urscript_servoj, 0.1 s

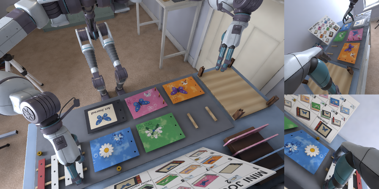R joints 115 53 -82 97 57 -64 48, 868 -271 823, 0 -1 -100, 100 2 0, 79, tips 20 -2 153, 30 52 80, 6 142 152. L joints 104 76 -56 93 103 -71 -29, 732 490 942, 0 0 -100, -72 69 0, 119, tips 22 14 152, 30 -130 154, 6 -130 154. Torso joints 291. Base. Camera 1129 -99 1449, -56 23 -80, 41 91 -3
servoj([2.0103, 0.9229, -1.4287, 1.6884, 0.9983, -1.1220, 0.8361]) # right
rq_move(86) # right
set_thumb([0.020, -0.002, 0.153]) # right
set_index([0.030, 0.052, 0.080]) # right
set_middle([0.006, 0.142, 0.152]) # right
servoj([1.8142, 1.3186, -0.9688, 1.6306, 1.7969, -1.2434, -0.5054]) # left
rq_move(0) # left
set_thumb([0.022, 0.014, 0.152]) # left
set_index([0.030, -0.130, 0.154]) # left
set_middle([0.006, -0.130, 0.154]) # left
set_torso([0.291])
set_base([0.000, 0.000, 0.0000])

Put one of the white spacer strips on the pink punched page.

servoj([2.0103, 0.9184, -1.4299, 1.6787, 1.0099, -1.1249, 0.8280]) # right
rq_move(119) # right
set_thumb([0.020, 0.020, 0.155]) # right
set_middle([0.006, 0.124, 0.156]) # right
servoj([1.8145, 1.3169, -0.9692, 1.6286, 1.7963, -1.2440, -0.5057]) # left
set_base([0.000, 0.000, 0.0002])
